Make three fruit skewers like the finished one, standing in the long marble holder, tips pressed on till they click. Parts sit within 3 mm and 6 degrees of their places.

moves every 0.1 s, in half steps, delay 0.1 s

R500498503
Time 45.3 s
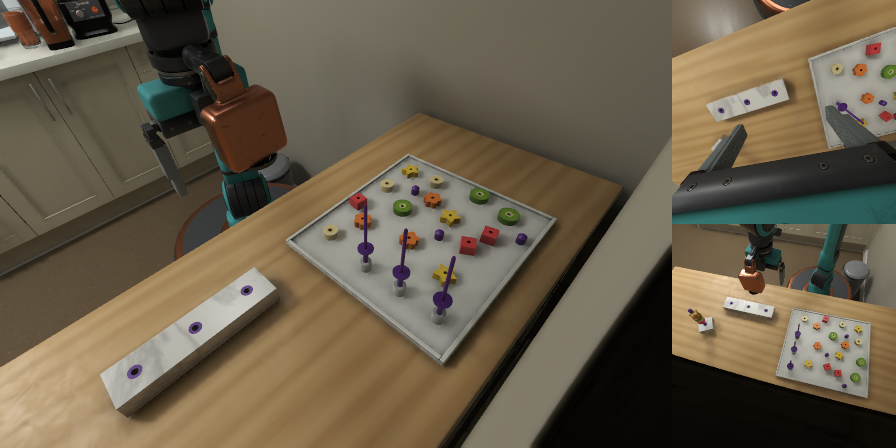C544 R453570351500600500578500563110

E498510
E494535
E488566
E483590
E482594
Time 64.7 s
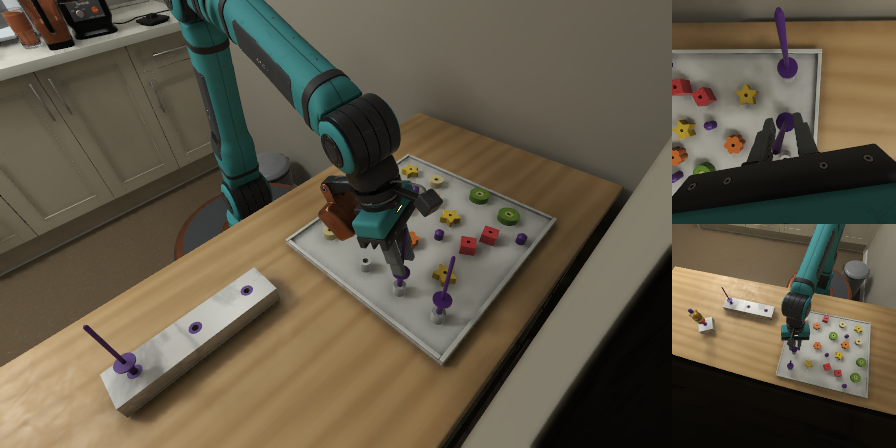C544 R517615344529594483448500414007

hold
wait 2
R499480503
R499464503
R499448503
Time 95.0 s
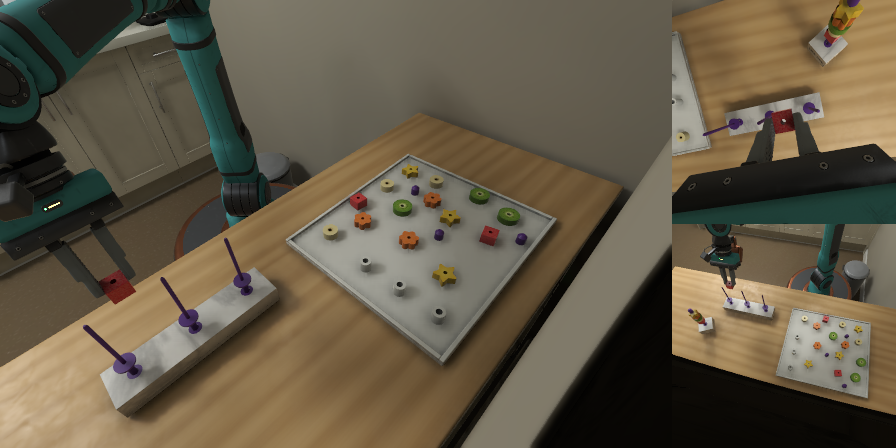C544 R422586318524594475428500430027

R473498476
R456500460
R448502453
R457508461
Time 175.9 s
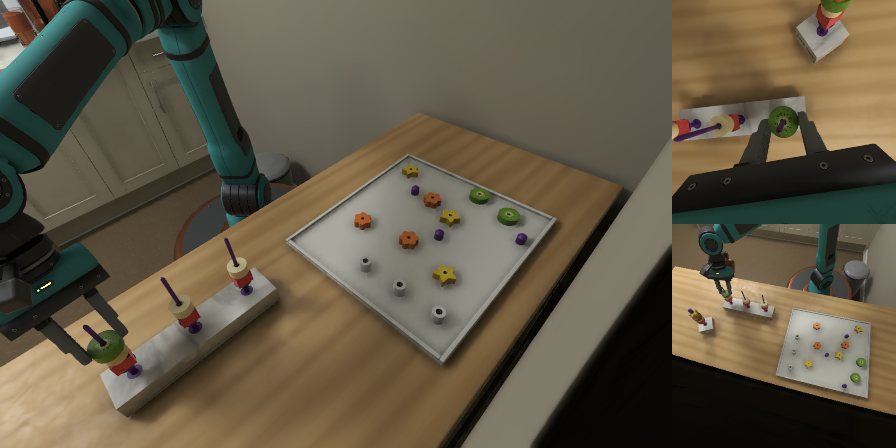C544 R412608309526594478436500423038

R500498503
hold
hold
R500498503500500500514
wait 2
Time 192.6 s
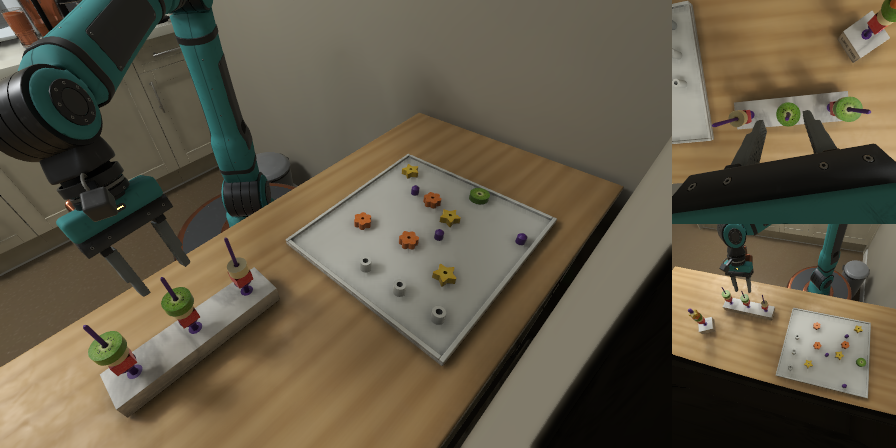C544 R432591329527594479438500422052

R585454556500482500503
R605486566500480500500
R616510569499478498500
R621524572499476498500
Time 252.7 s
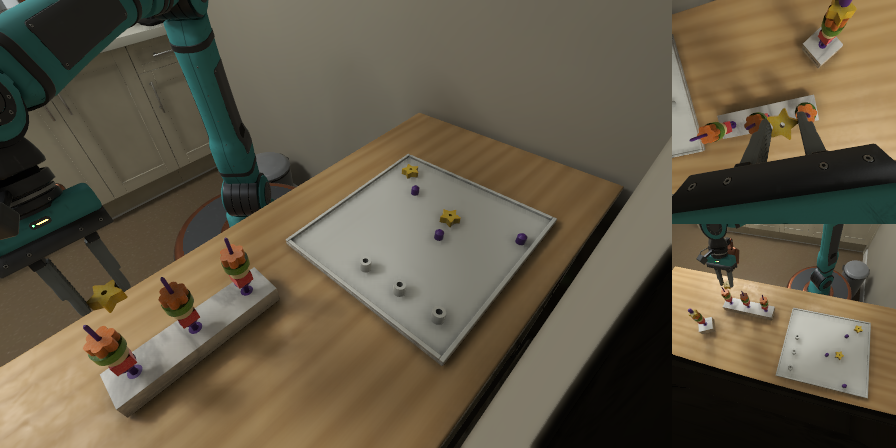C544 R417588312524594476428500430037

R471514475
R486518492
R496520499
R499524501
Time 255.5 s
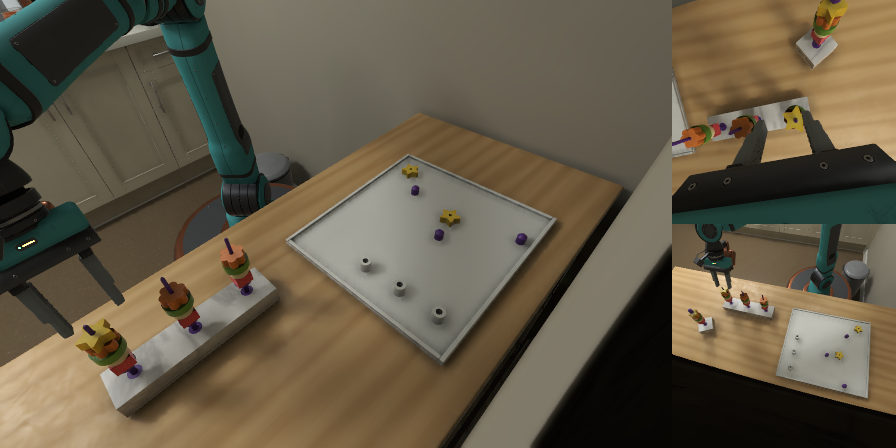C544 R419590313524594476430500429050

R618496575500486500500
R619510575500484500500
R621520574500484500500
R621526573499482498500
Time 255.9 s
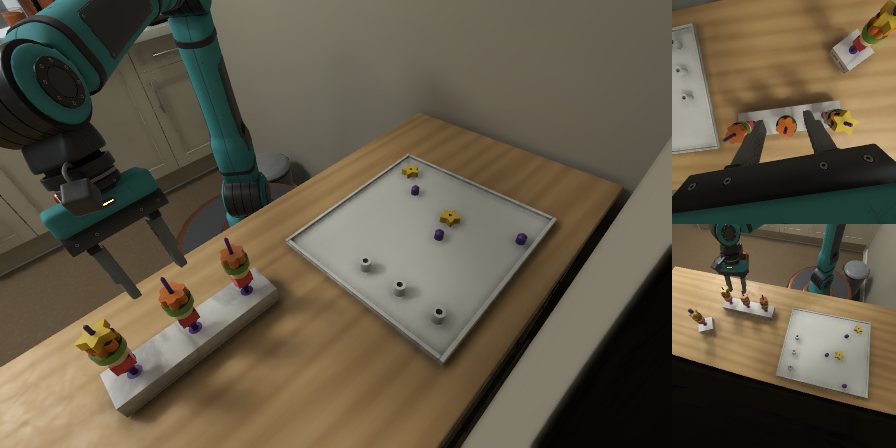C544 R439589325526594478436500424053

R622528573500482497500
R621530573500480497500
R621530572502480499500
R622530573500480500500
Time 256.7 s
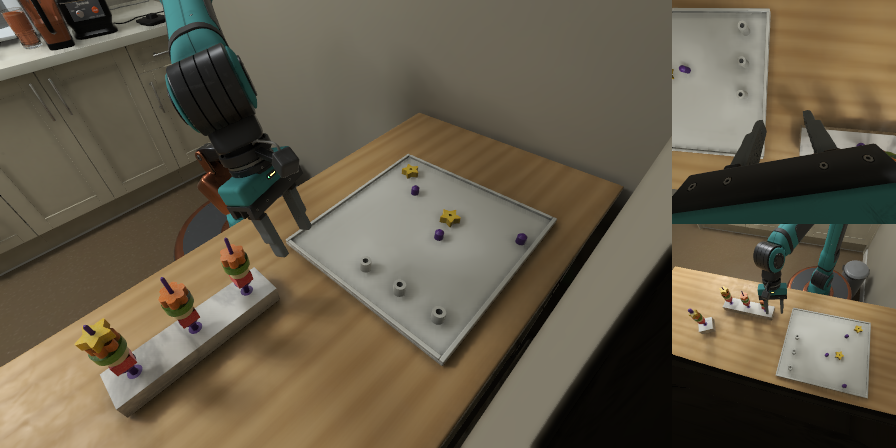C544 R479599348530594484453499412053

R621532570502480499500
R620530571502480499500
R622530573502480499500
R621532574499480498500
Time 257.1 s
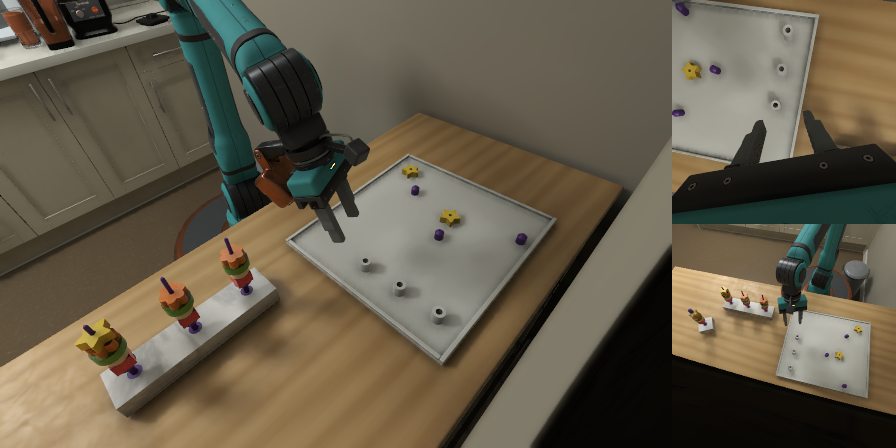C544 R499605359531594488463500407053

R621532572499480498500
R620532573499482498500
R621532571501482497500
R620534571501484498500
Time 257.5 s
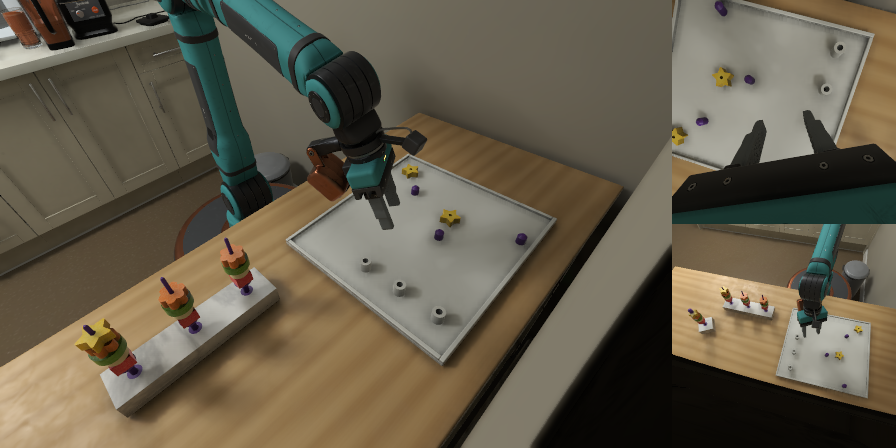C544 R519610371532594490473499404053

R620536570502486499500
R612536566502486500500
R601536560500488500500
R581536547500492498500
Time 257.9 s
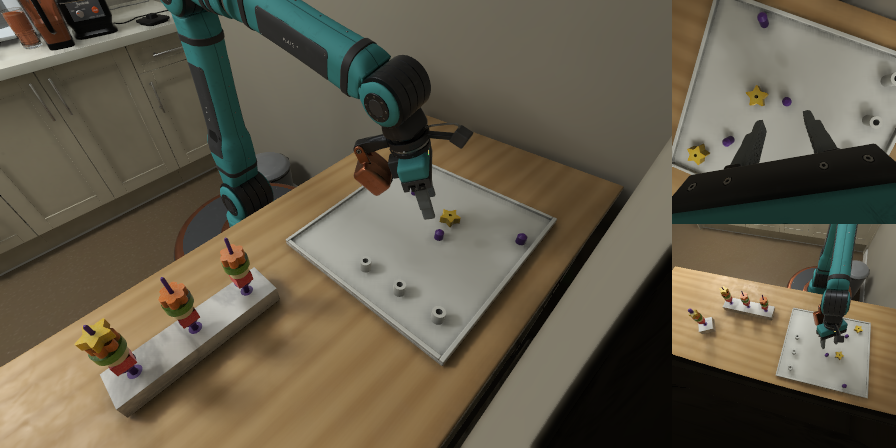C544 R538617382533594494481500402053

R559532536
R536526522502498498500
R520518513
hold
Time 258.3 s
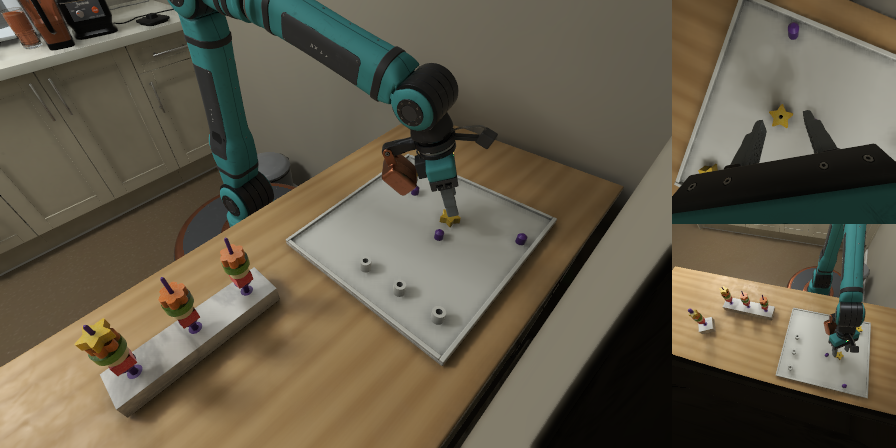C544 R548622388533594494484500401053

hold
hold
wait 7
R496498499
hold
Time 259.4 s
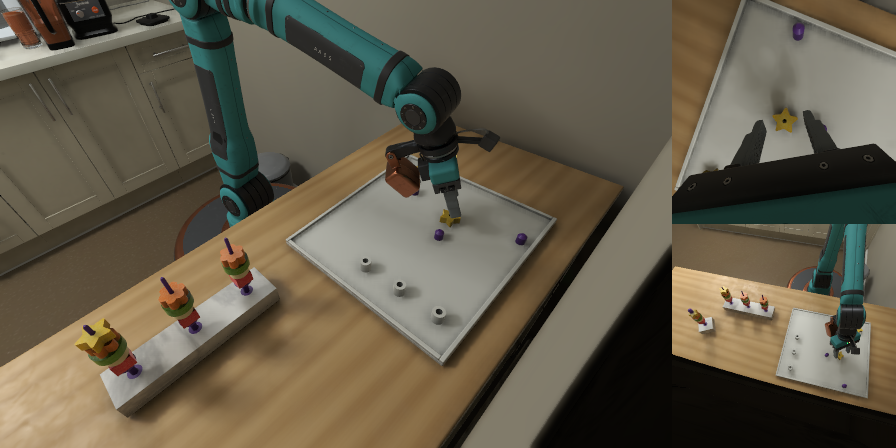C544 R549623388534594495484500401053

hold
hold
hold
R498512502
R498526502
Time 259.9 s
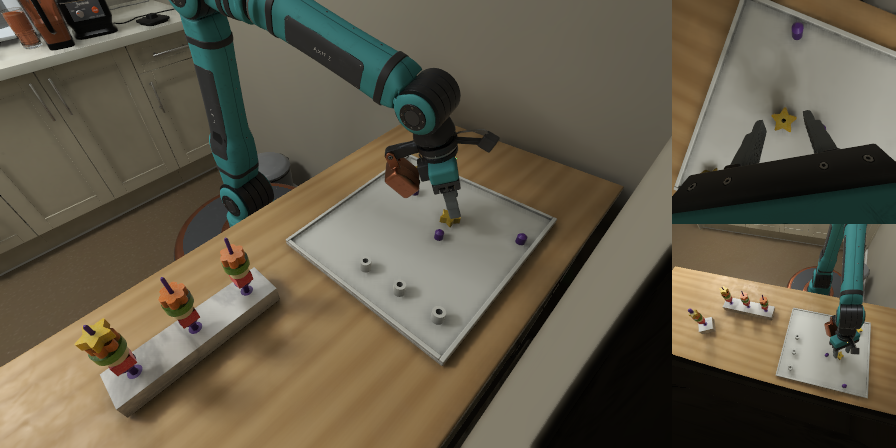C544 R549623388534594495484500401053

R498540502
R500544500
R498536500
R498526500
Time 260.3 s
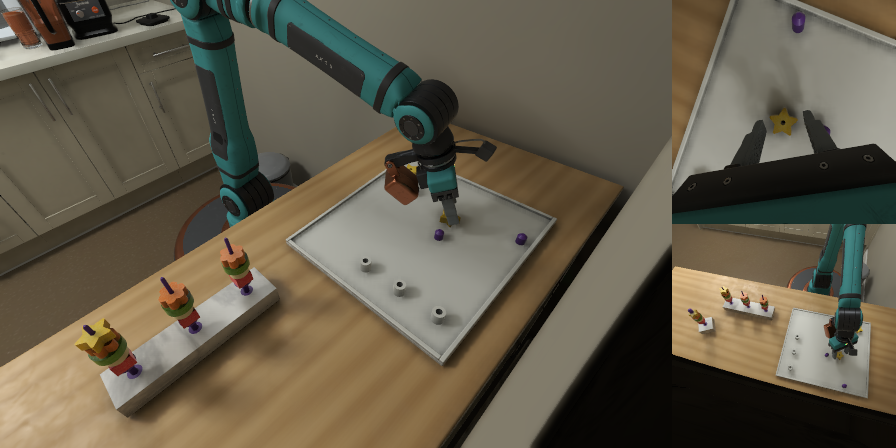C544 R549630388534594495484500401053

hold
R498504502
hold
R498498502500500500497
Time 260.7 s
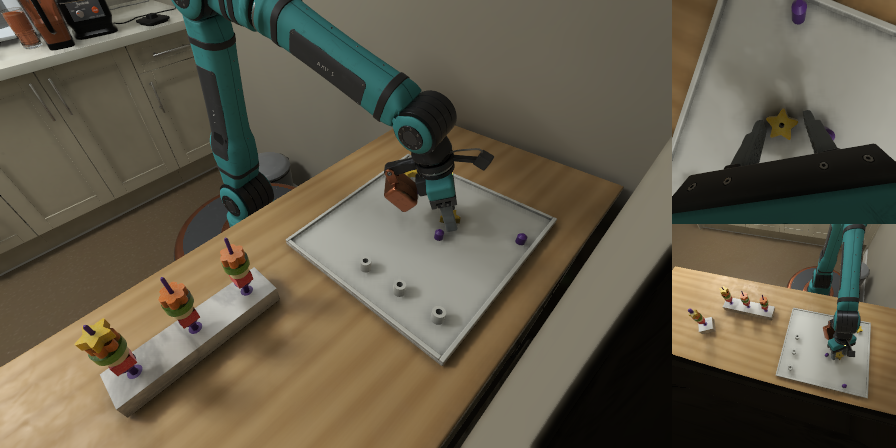C544 R549632388534594495484500401053

hold
hold
R498498500500500500497
hold
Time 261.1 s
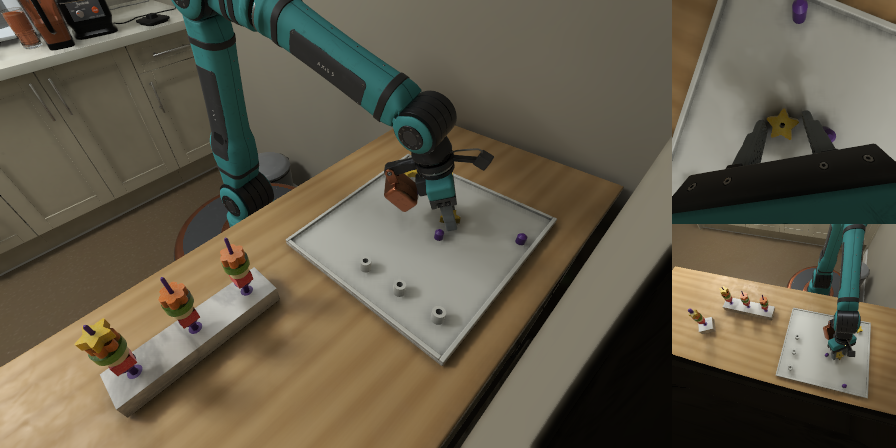C544 R549632388534594495484500401047

R498498500500500500497
hold
R498496500500500500497
hold
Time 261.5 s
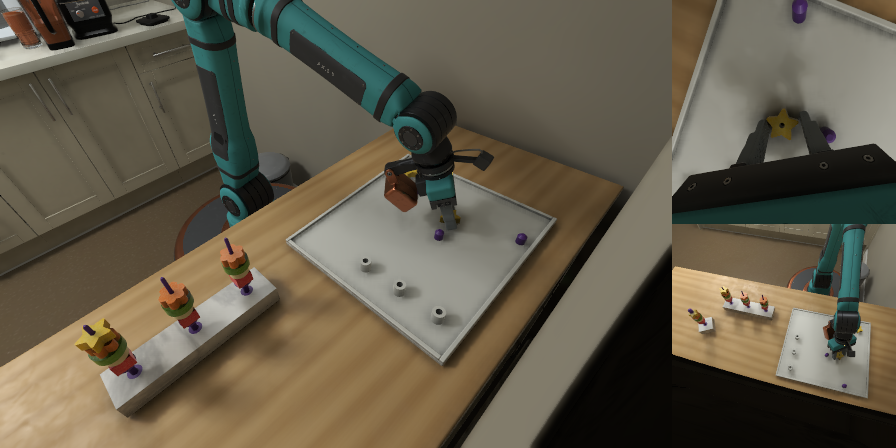C544 R549633388534594495484500401041

R498496500500500500497
hold
R498498500498500498497
hold
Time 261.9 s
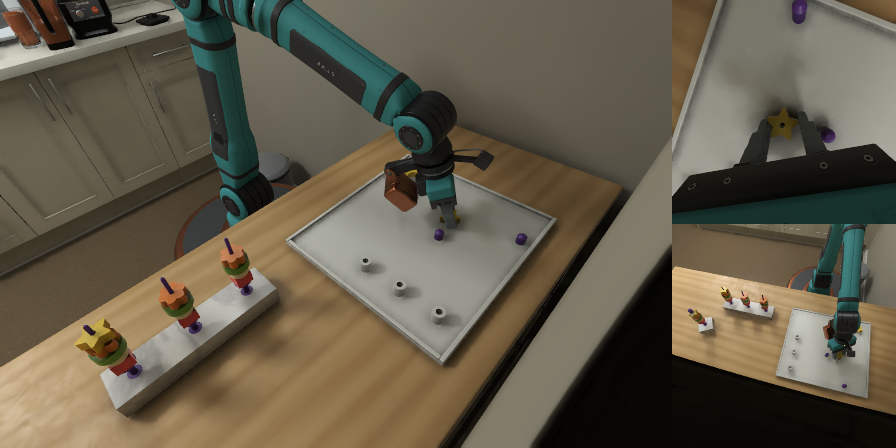C544 R549632388533594495484500401038

hold
R498498500500500500500
hold
hold
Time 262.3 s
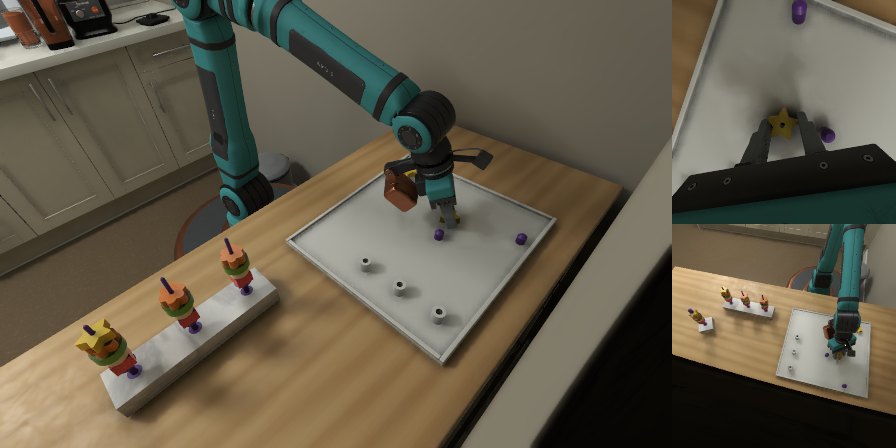C544 R549632388534594495484500401037

R496482501
R491464497
R478442491500504500500
R461426482500508500500
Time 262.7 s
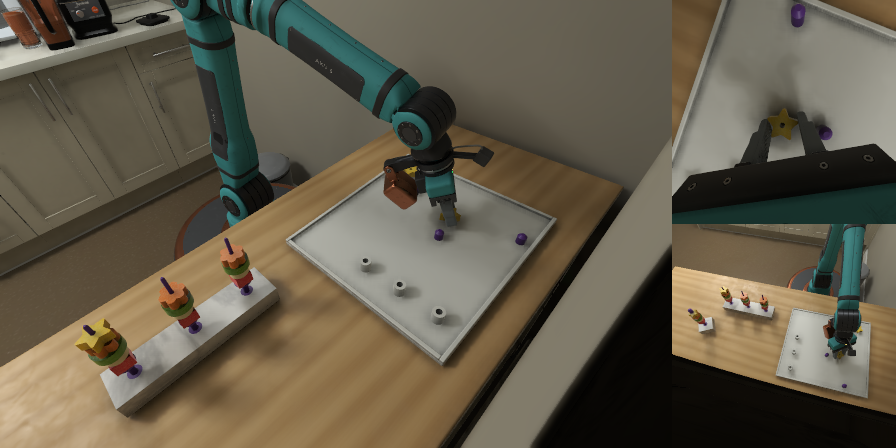C544 R548628388534594494484500401037

R434420468500512500500
R411420457500514500500
R394426449500518500500
R386434445500520500500
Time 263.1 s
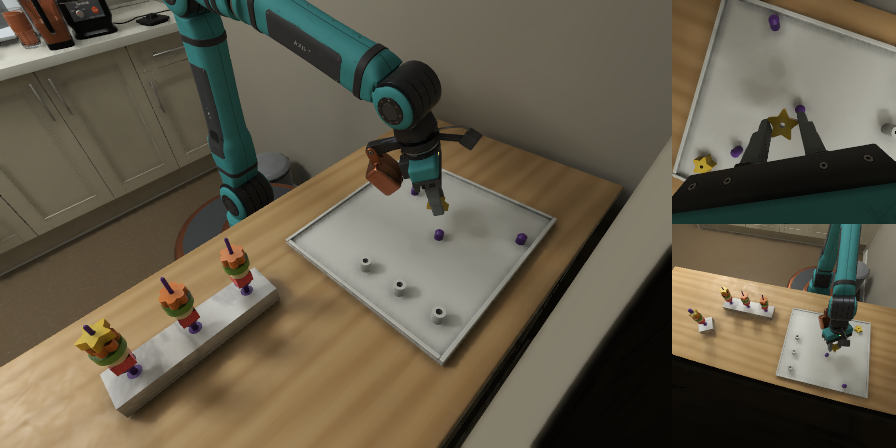C544 R535615381533594492476500403037

R381444442500522500500
R378452440500522500500
R375458440500524500500
R374460440499524503500
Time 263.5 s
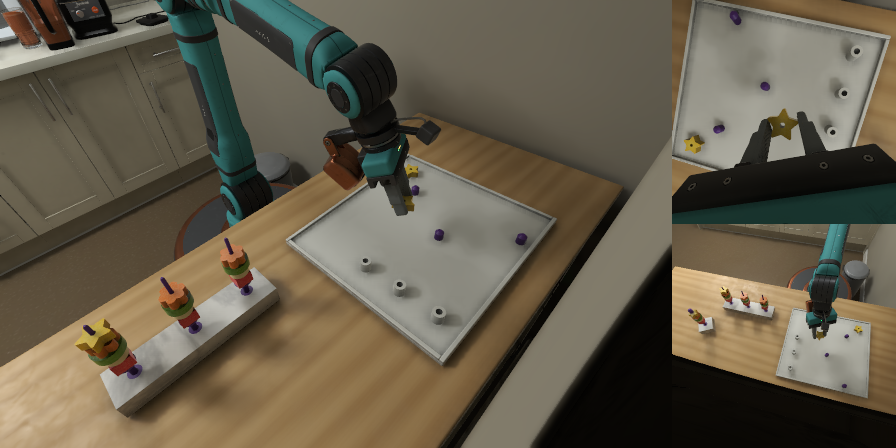C544 R516607372533594488465501406037

R375460440499524503500
R375460440499524503500
R375460438498526501500
R373462438498526501500
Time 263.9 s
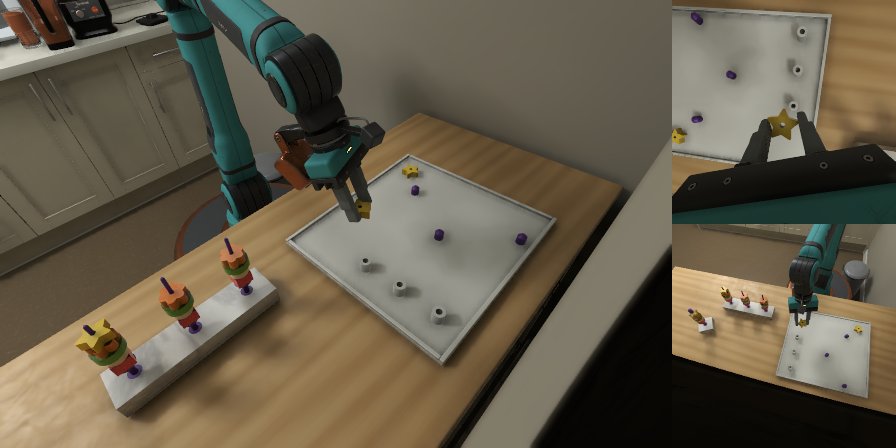C544 R495601362530594484452500412037

R373462439500526500500
R374462440500524500500
R376462440499524503500
R376462440499522503500
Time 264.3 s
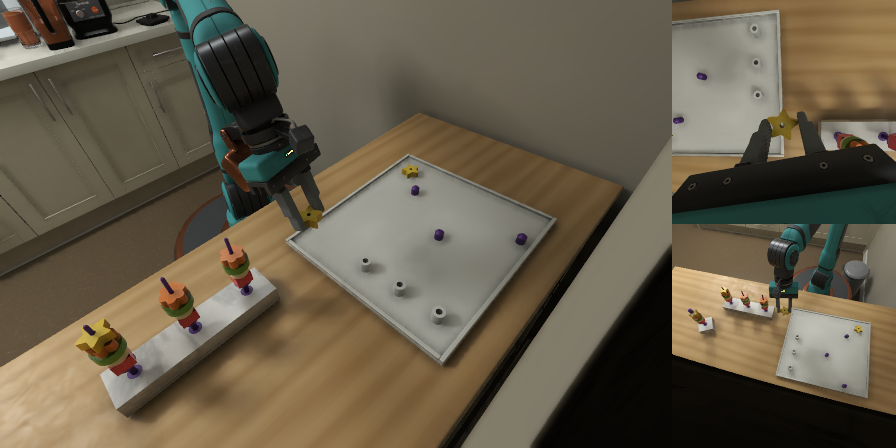C544 R474595351528594480440501420037

R376462440500522503500
R376462440498520501500
R381464443498518501500
R391472447499514501500
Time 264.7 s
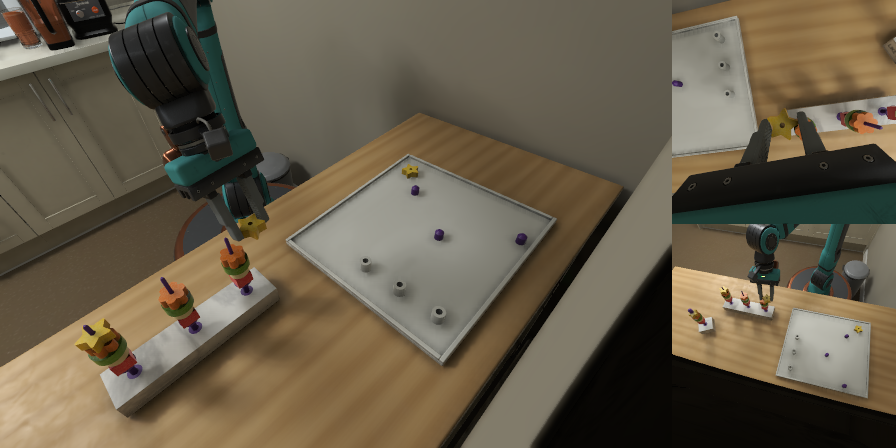C544 R454588341525594477432501427037

R411482457499510501500
R431494467
R455502480500504500500
R474508489
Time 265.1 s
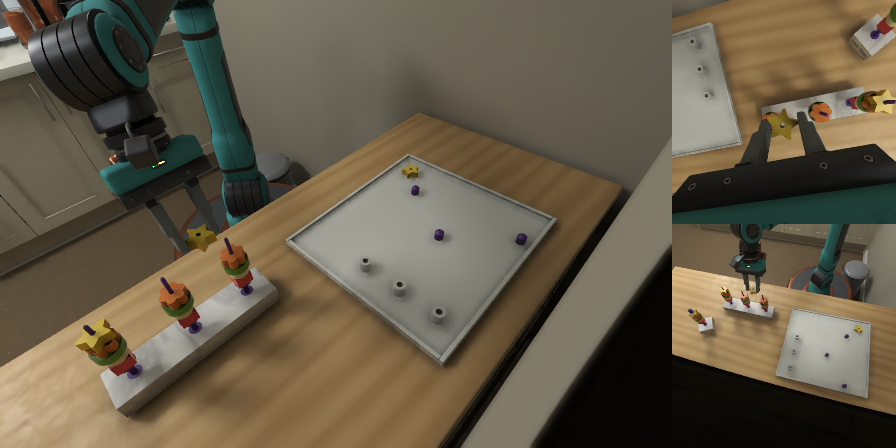C544 R442587335524594476429500430037

hold
hold
hold
hold
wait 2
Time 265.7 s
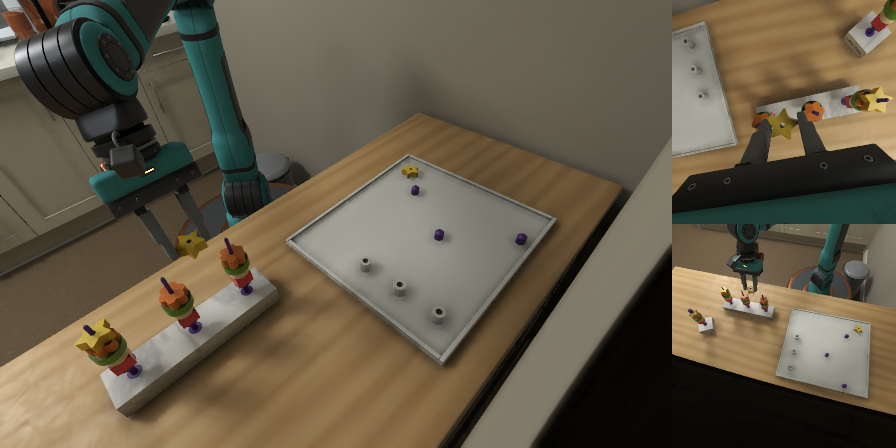C544 R440588334524594476428500430037

hold
hold
hold
R501498504
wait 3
R487496490
R473498476
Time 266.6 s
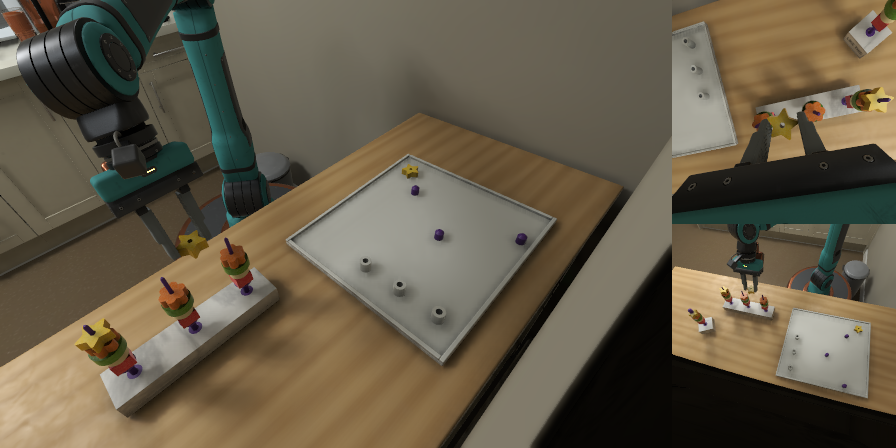C544 R440588334524594476428500430037

R456500460500498500500
R448502453
R456508460
R470514473499498501500
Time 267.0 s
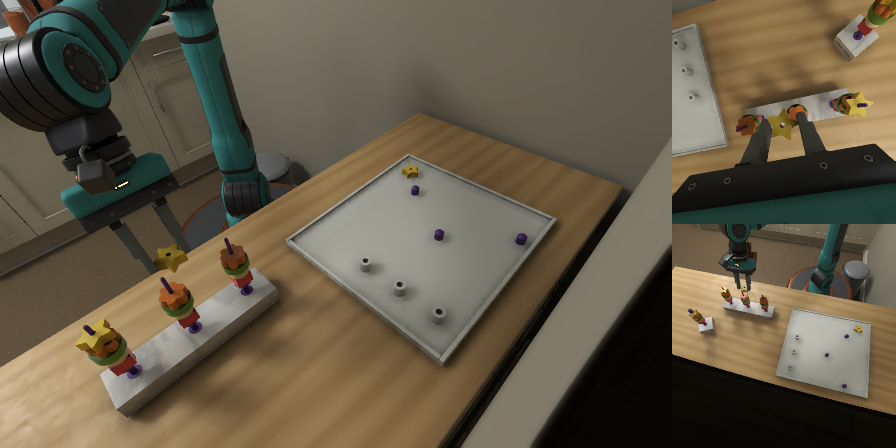C544 R433588327525594476429501430037

R486520489
R494522497
R499524501
R500528503
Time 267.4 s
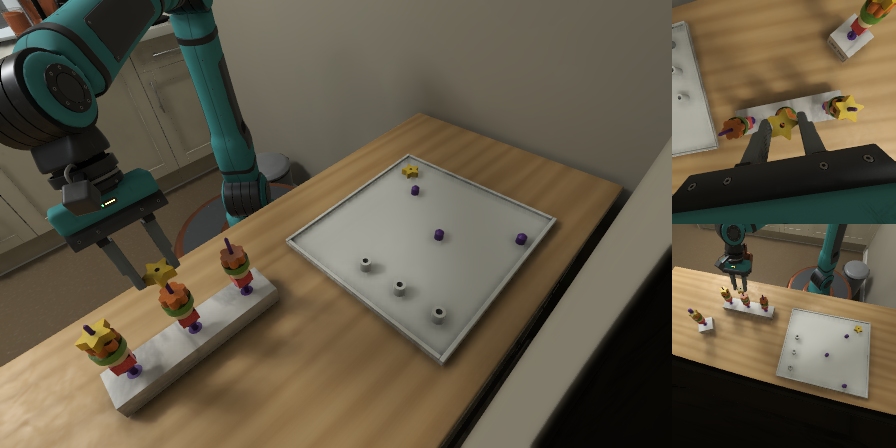C544 R431592325524594476429500429037

R500534503
R500536503
R500530503
R500520503
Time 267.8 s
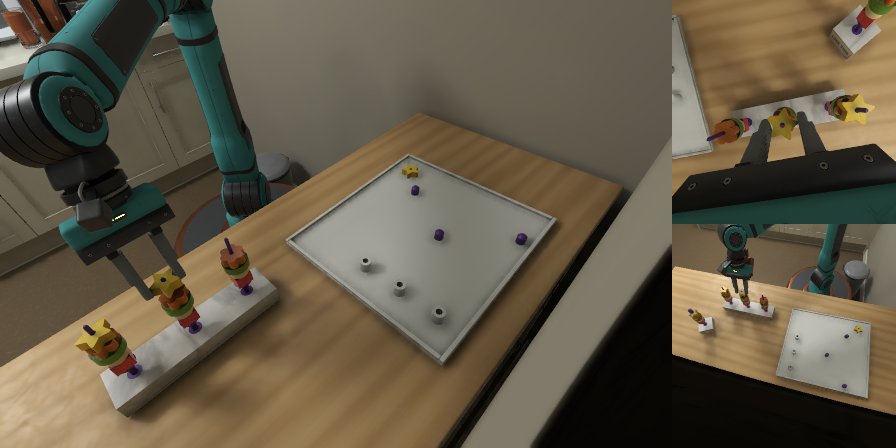C544 R431598325524594476429500429037

hold
hold
R500498503
R500498503
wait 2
R500498503500500500513
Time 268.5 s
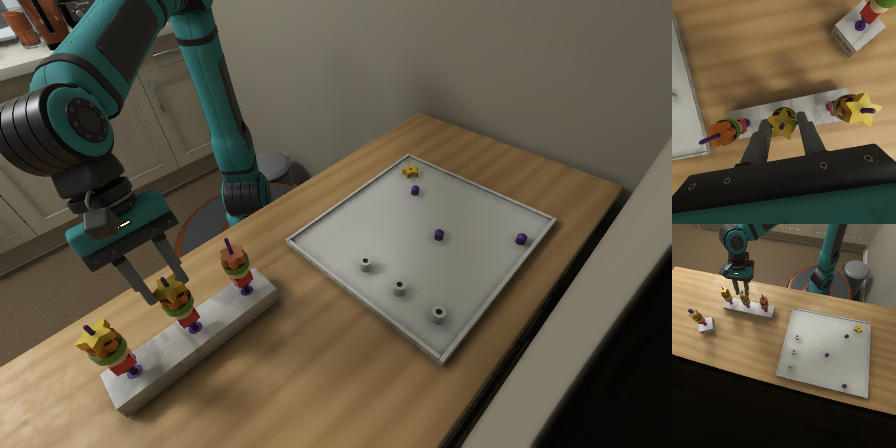C544 R431600325524594476429500429037

hold
hold
hold
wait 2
R501480504
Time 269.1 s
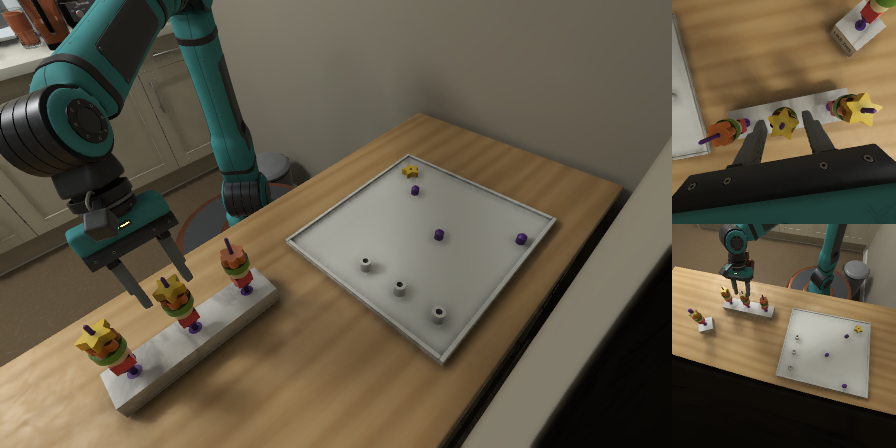C544 R431600325524594476429500429050

R504462510
R516440524500498500500
R531430545500494500500
R556436568500488500500
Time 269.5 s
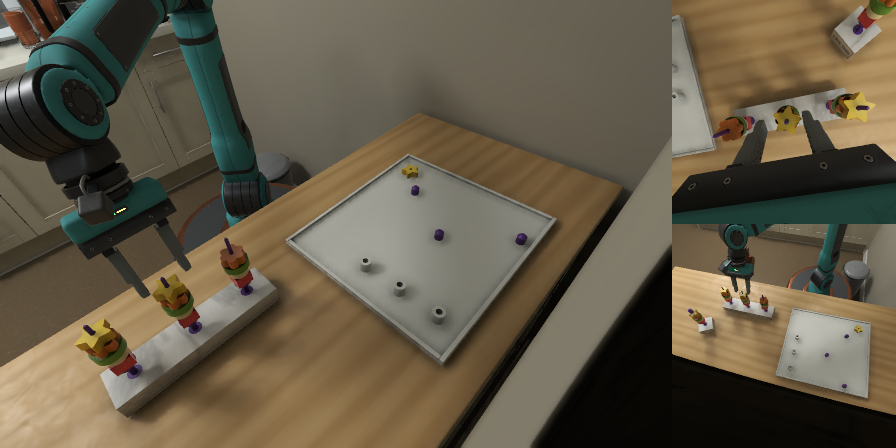C544 R433593328524594476430500429050

R578450589500482500503
R592474603500480500500
R599492607500478500500
R602508608500476500500
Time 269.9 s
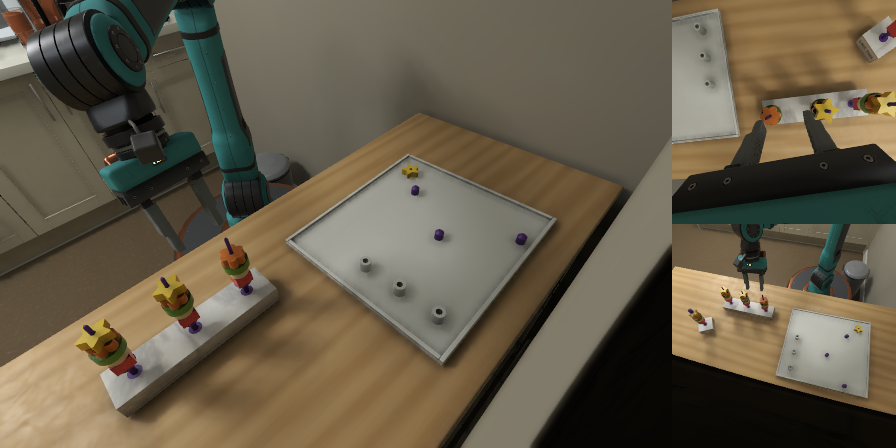C544 R447587343526594479438500422053

R602518606502474499500
R602524606502472499500
R601526605501470497500
R601526607499470498500
